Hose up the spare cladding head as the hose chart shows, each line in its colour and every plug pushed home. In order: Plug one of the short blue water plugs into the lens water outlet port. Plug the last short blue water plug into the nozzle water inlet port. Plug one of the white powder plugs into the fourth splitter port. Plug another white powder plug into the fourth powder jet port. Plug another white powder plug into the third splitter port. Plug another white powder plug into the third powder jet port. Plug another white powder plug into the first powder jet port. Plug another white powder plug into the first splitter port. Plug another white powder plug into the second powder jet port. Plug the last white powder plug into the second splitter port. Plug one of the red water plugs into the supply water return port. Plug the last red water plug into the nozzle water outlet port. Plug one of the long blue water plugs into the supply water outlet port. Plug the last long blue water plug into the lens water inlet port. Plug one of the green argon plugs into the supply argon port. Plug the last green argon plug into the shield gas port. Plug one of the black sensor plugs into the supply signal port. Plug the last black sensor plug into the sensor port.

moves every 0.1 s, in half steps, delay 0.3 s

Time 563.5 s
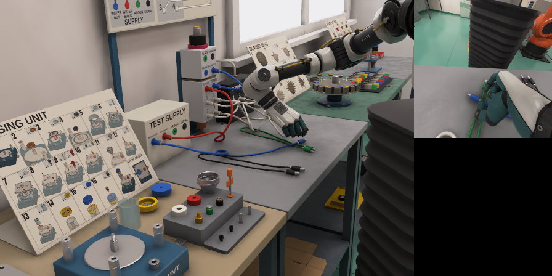C520 R571627601535590524556500417013t517528606i518567607m507543575r490540566l479539560e612561616

R506512501
R503508501
R503502501
hold
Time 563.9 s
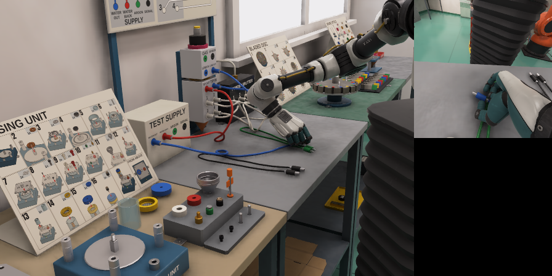C520 R575634602536590525556500417013t517528606i518567607m507543575r490540566l479539560e615566614

hold
hold
hold
hold
